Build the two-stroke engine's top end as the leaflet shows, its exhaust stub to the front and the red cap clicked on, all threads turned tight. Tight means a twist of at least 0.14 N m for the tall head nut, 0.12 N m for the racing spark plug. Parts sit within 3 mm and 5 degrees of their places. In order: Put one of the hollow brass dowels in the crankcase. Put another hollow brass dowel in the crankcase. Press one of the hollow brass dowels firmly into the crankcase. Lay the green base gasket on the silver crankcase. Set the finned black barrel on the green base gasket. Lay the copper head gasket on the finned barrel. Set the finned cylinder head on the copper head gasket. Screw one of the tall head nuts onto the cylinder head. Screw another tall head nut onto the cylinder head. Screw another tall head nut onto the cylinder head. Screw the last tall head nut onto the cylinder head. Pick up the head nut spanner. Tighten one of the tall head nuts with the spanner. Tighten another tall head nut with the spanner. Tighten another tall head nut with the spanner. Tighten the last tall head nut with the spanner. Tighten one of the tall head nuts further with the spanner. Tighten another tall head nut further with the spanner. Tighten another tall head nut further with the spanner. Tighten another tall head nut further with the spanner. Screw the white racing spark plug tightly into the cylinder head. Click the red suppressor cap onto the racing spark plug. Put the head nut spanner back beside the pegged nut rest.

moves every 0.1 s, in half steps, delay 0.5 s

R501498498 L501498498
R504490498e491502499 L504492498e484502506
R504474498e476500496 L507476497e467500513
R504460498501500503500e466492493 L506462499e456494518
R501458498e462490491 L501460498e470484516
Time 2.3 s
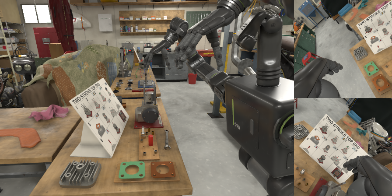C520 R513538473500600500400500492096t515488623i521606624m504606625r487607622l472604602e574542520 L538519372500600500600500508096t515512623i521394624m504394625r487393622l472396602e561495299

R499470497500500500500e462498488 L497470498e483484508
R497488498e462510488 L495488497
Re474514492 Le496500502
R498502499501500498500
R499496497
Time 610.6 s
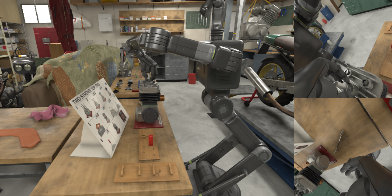C520 R495560582525500403498600500066t515506624i524587625m506588626r490540566l479539559e563523637 L502558497500600500418500557014t515468624i525439626m506439625r490457556l478458551e512505444

Lt501500500i500501500m500501500
Lt500501500i500499500m500499500
Lt500501500i500498500m500498500
Lt500501500i500498500m500498500
Lt500502500i500497500m500497500
Lt501505500i500494500m500494500r500501502l501502502
Lm500493500r500502506l500501502
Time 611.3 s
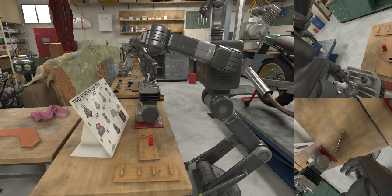C520 R495560582525500403498600500066t515506624i524587625m506588626r490540566l479539559e563523637 L502558497500600500423500564016t514469625i524439626m506439625r490457556l478458551e513503446

Lt501502500i499497500m500497500l500501504
Lm500501500l500501503
Lm500502500r500500502l501502504
Lr500500502
L502498497500476500500r500500502l501501504
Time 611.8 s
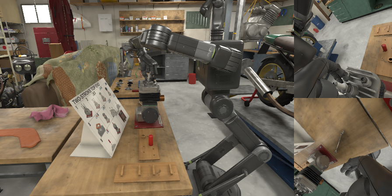C520 R495560582525500403498600500066t515506624i524587625m506588626r490540566l479539559e563523637 L502558497500600500423500564026t514474625i525433626m506432625r490458557l478459552e513503446

L502498497500432500500r500500502l500500502e503498471
L502498497500394500500r500500502
L502498497500376500500l500500501e509496431
L502498497500374500500
L502498497500374500500
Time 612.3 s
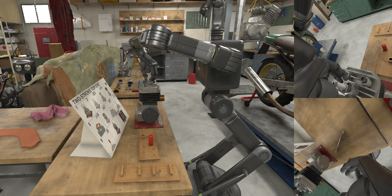C520 R495560582525500403498600500066t515506624i524587625m506588626r490540566l479539559e563523637 L502558497500600500423500563029t515475625i524431626m506432625r490460563l479461557e513503446

L502498497502374501500
L502498497502374501500
L501496498502374501500
L503496499502372501500e562460414
L503496499502376501500e567434437
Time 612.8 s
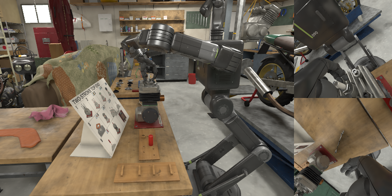C520 R495560582525500403498600500066t515506624i524587625m506588626r490540566l479539559e563523637 L502558497500600499402500482029t515475625i524431626m506432625r490460566l479461560e515502433

L504496498502380501500
L503498499502386501500e573380506
L504498501502394501500
L503498499500400500500
L502496497502418501500e587356635
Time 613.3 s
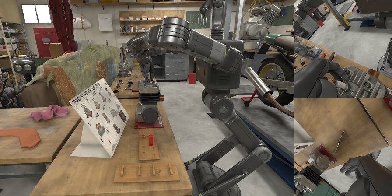C520 R495560582525500403498600500066t515506624i524587625m506588626r490540566l479539559e563523637 L502558497500600499465499406029t515475625i524431626m506432625r490460566l479461560e525499410

L501494496502440501500e564408605
L501496496500456500500e536458561
L501498496500462500500e519478540
L498500496500462500500e516482537
L500498500502464501500e510488528
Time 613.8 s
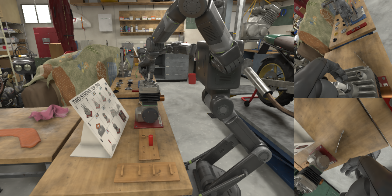C520 R495560582525500403498600500066t515506624i524587625m506588626r490540566l479539559e562523637 L502558497501600499550499414029t515475625i524431626m506432625r490460566l479461560e542470415

L502498501500462500500e498498513
L502498501500440500500e479512498
L501498498500408500500e458524505
L499498497502384501500e438536523
L499498497502374501500e425544543
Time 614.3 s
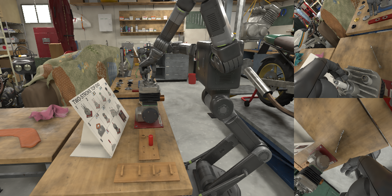C520 R495560582525500403498600500066t515506624i524587625m506588626r490540566l479539559e562523637 L502558496500600500577499437029t515475625i524431626m506432625r490460566l479461560e552457432

L500500500500372500500e413560552
L503500499498372499500e420562564
L504500498499374497500
L502500497498374499500t500498500i500502500m500501500
L504500498500374500500
